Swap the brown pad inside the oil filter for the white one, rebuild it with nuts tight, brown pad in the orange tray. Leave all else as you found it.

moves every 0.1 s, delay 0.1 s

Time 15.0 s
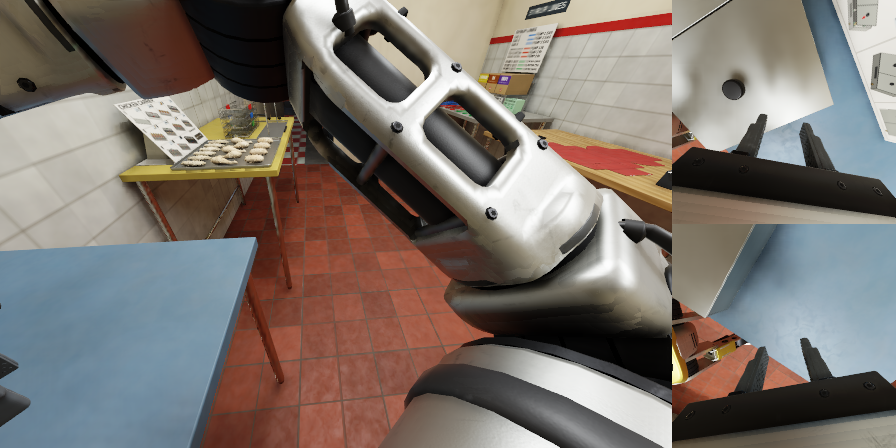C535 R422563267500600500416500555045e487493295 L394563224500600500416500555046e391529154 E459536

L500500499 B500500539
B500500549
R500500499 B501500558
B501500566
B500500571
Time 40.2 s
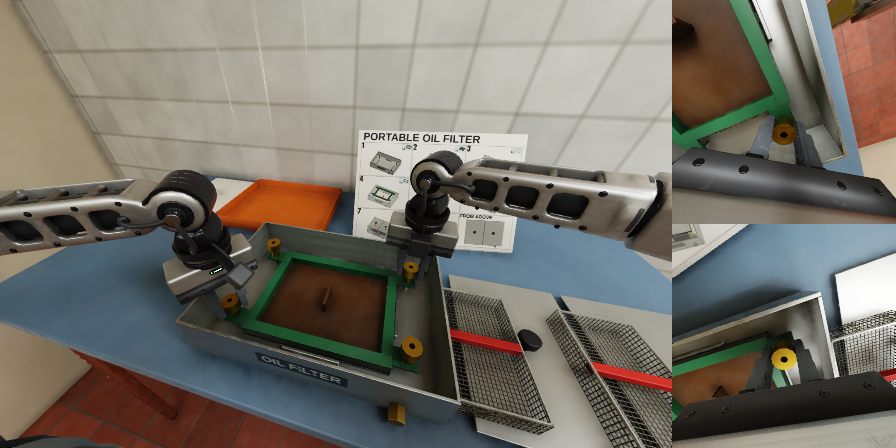C535 R537589326500600500594500465029e588528275 L454589306500600500422500437027e384535285 E519536

R499500499500447500500 L500500500500447500500
R499500499500467500500 L500500500500467500500
L500500500500488500500
R500500499500498500500
hold
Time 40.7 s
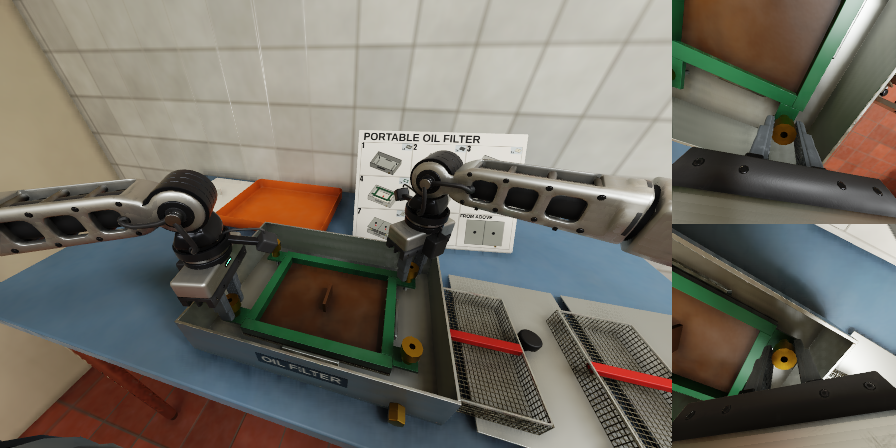C535 R537589326500600500589500546029e588529275 L454589306500600500494500400027e385536285 E519536

hold
R500500499500526500515 L500500500500525500514
R500500499500550500510 L500500500500550500512
R500500500500559500500e498493500 L500500500500558500500
R500500500500559500500e498495500 L499500500500559500500e500497500
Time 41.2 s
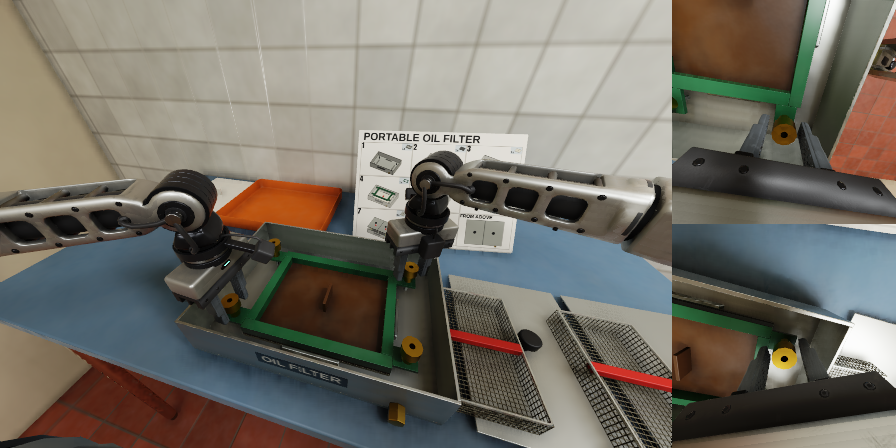C535 R537589326500600500597500523041e588529275 L454589306500600500468500405041e385536285 E519536

R500499500500559500500 L499500500500559500500
R500499500500559500500 L500499500500558500500
R500500500500558500500e498493500 L500500500500558500500
R500501500500558500500 L500500500500559500500
R500500500500559500500 L500500500500559500500
